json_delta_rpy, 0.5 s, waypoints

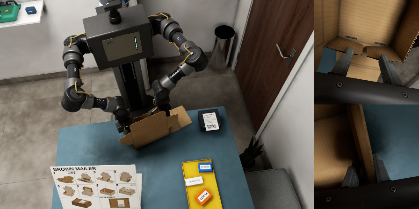R 497 -109 28, 18 3 -98, 13 -99 -1, 27. L 485 116 87, 0 -1 -100, -99 -12 0, 53. Base. Camera 1265 -57 1489, -53 10 -84, 29 95 -7

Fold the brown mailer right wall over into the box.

{"right": {"position": {"x": 1.6, "y": -5.9, "z": -0.8}, "rotation": {"roll": -0.8, "pitch": 0.1, "yaw": -0.1}, "grip": 0.09}, "left": {"position": {"x": -0.9, "y": 0.3, "z": -10.2}, "rotation": {"roll": 0.0, "pitch": 0.2, "yaw": -0.1}, "grip": 0.49}, "base": {"forward": 0.1, "left": 0.0, "turn_left": 0.0}}
